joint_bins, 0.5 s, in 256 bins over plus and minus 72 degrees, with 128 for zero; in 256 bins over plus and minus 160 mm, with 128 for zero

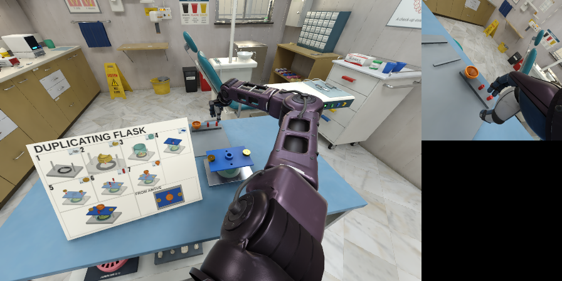R joints 32 95 -38 77 82 -50 22, 415 -615 126, 0 1 -100, 84 -54 -1, 37, tips 12 15 104, 20 63 105, 5 64 106, -9 34 55, -18 33 50. Torso joints 621. Base. Head -57 41. Camera 95 -75 530, 41 -63 -66, -84 -54 0

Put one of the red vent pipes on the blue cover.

158 96 140 91 81 100 138 116 128 128 128 128 128 128 128 128 128 128 128 128 128 128 128 128 128 128 128 128 128
